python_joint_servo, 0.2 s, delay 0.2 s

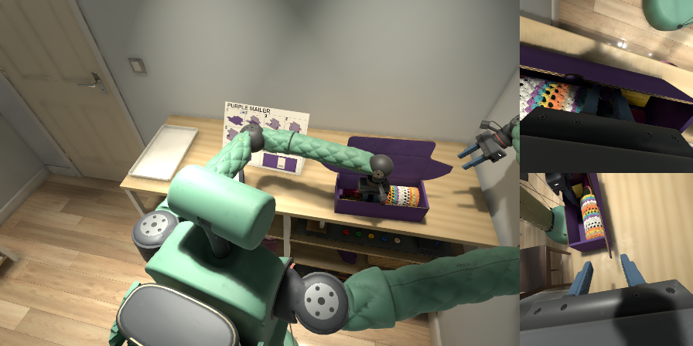R joints 105 62 -104 67 -49 98 -96, 828 -598 1059, -16 55 -82, 97 24 -3, 50. L joints 86 -1 -91 90 -94 89 -75, 646 -312 894, 0 0 -100, -23 97 0, 24. Torso joints 604. Base. Camera -185 -260 1902, 60 32 -74, 40 -91 -7
right.servo_j([1.836, 1.081, -1.819, 1.163, -0.860, 1.718, -1.677])
right.gripper.move(0.050)
left.servo_j([1.508, -0.020, -1.584, 1.573, -1.643, 1.550, -1.311])
left.gripper.move(0.024)
torso.move(0.604)
base.move(0.000, 0.000, 0.000)

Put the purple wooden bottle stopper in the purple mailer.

left.servo_j([1.489, -0.022, -1.606, 1.567, -1.664, 1.533, -1.313])
left.gripper.move(0.036)
